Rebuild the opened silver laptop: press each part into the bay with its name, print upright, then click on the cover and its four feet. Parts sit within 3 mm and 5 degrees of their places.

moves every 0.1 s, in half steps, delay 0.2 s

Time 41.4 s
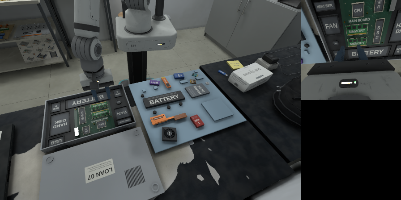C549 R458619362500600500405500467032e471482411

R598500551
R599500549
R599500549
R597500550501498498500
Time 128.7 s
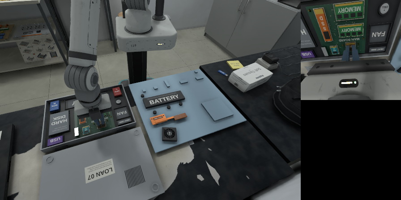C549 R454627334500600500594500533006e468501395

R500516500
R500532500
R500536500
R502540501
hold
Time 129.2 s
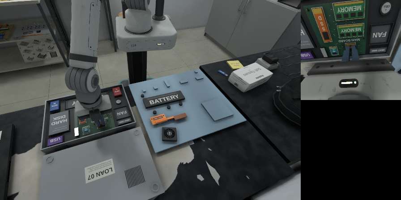C549 R454629334500600500594500533006e468502394

hold
R502526501
R502508501
R504480501502498501500
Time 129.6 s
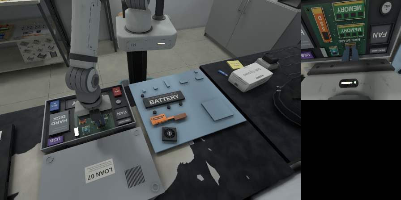C549 R454629334500600500594500533006e468502394

R513452501500492500540
R534444496500470500540
R555460491500446500540
R565480486500428500540
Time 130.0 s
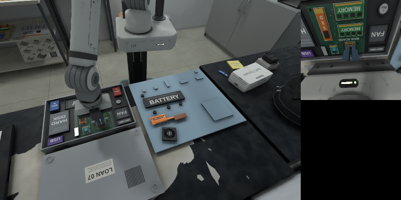C549 R456623334500600500593500537006e470497397

R564490488500420500540
R561494491500416500539
R562498489500416500500
R564500490501418498500
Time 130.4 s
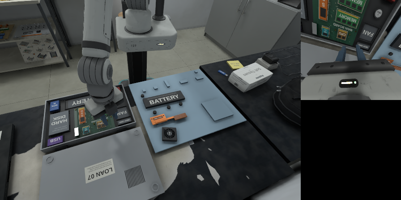C549 R470619332499600500557500582045e478496397

R564500490501418498500
R564500490500418500500
R564500490500418500500
R564500490500418500500
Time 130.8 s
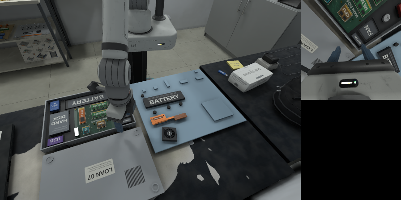C549 R483619329500600500503500600066e485497396

R562500489501416498500
R562500489501416498500
R564500490500418500500
R564500490500418500500
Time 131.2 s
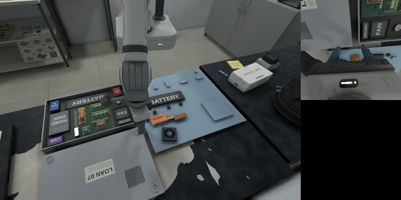C549 R494619327500600500453500588066e492498395

R564500490500418500500
R562504489501418498500
R564506490500420500500
R564512490500432500500
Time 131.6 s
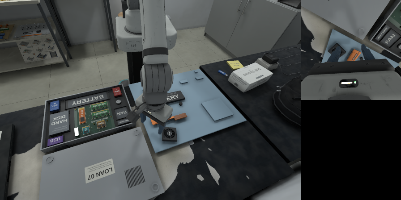C549 R509619325500600500409500542066e499501394

R559516491500448500500
R541520494501472498500
R520518497
R506512500498498499500
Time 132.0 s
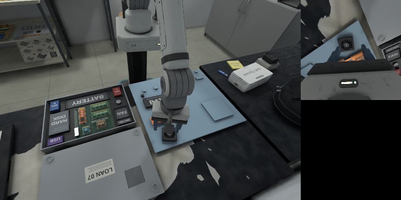C549 R520622323500600501400500505066e505505393

hold
R500500500500500500500
hold
R500500500
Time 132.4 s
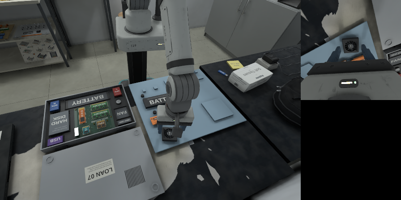C549 R521624323500600500400500504066e505506392

hold
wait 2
R499498502
hold
hold
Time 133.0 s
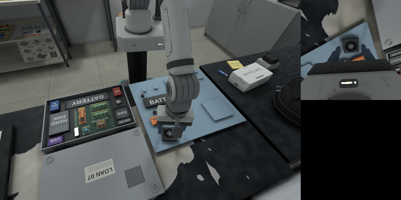C549 R521624323500600500400500504066e505506392

R500500500
hold
R500504500
R500512500
R500518500
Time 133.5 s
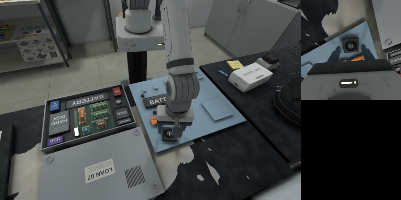C549 R521624323500600500400500504066e505506392

R500520500
R500516500
R500510500
R500504500
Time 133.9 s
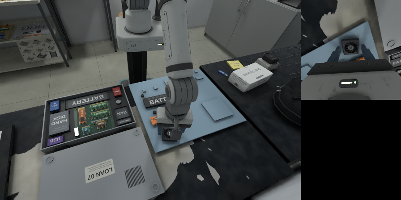C549 R521628323500600500400500504066e506508391

hold
R499500502500500500478
hold
hold
hold
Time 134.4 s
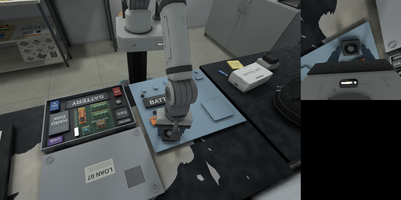C549 R521628323500600500400500504066e506509391

hold
hold
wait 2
R500484500
R497468501500502500500
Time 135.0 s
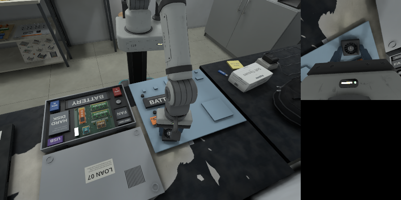C549 R521628323500600500400500504055e506509391

R486456508500506500500
R470456516500514500500
R444464530500536500500
R419478544500558500500
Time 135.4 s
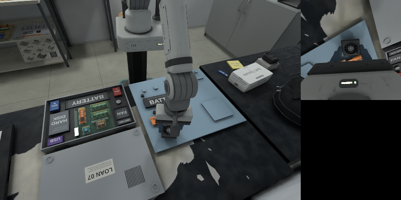C549 R517620325500600500401500511055e504503394

R405490551500572500500
R403496551500574500500
R403500551500574500500
R403500553502574501500
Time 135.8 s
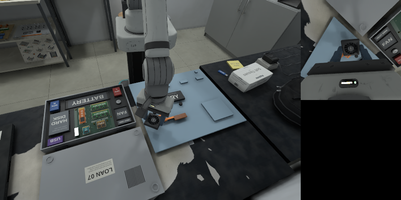C549 R501618334500600500415501552055e494494399

R405502551502574501500
R409506548500568500500
R422514541499554502500
R438520534499536502500
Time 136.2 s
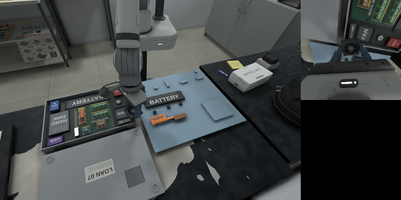C549 R479619346501600500456501590055e484489403

R464522521502518501500
R481518510
R495510502
hold
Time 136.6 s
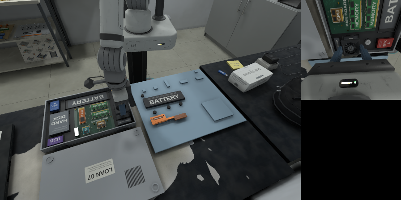C549 R473623349500600500467500594055e479489403

hold
R500500500
R500502500
R502512501
R502522501
R502524501
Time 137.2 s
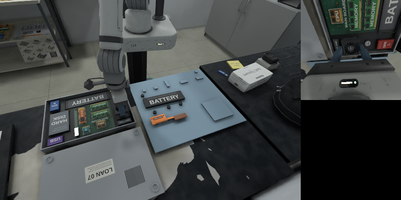C549 R473624349500600500466500594055e478490402

R500520500
R500514500
R500510500
R500512500
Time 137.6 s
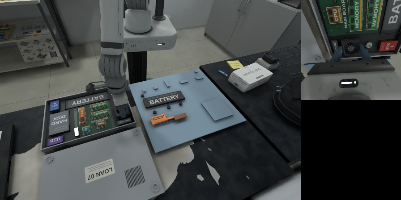C549 R473629349500600500466500594055e478493400

R500514500
R500514500
R500518500
R500520500
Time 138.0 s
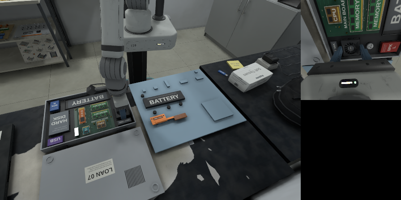C549 R473630349500600500466500594055e478494399

hold
hold
R500510500
R500502500
R500500500
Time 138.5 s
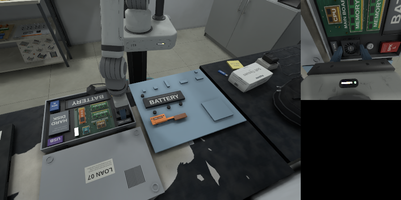C549 R473630349500600500466500594055e478494399

R499498502500500500510
R499498502500500500504
R500498500
hold
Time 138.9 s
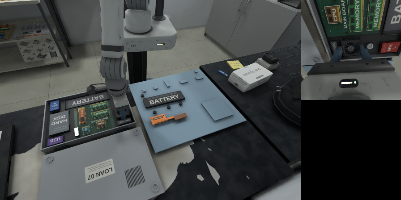C549 R473630349500600500466500594055e478493399

R500496500
R500482500
R504466500500500500460
R525454497
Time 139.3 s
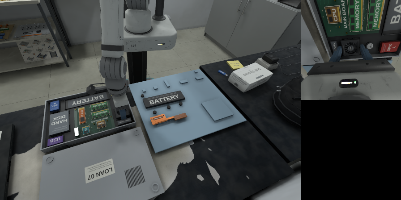C549 R473627349500600500466500594054e478492400

R550452493
R580464486
R603480482
R616494478
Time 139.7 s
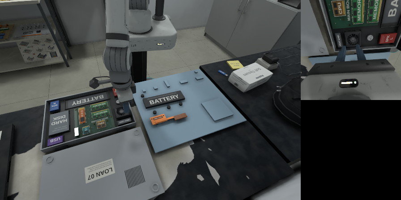C549 R482619348500600500466500594023e484488404

R617500479
R615502480
R612506481
R599512482
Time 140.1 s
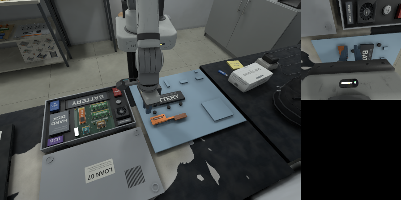C549 R505619343500600500466499594019e497490403

R579518485
R549522491
R526520495
R509512499
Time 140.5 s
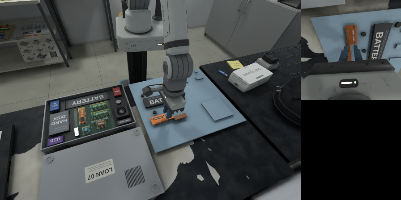C549 R522623340500600501466499594019e506495400

hold
hold
R497510501
R500520500
R500522500499500502500
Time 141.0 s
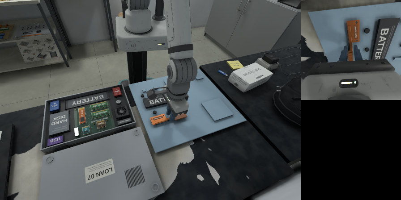C549 R523624340500600500466500594019e507496399

R500514500
hold
hold
R500500500500500500481
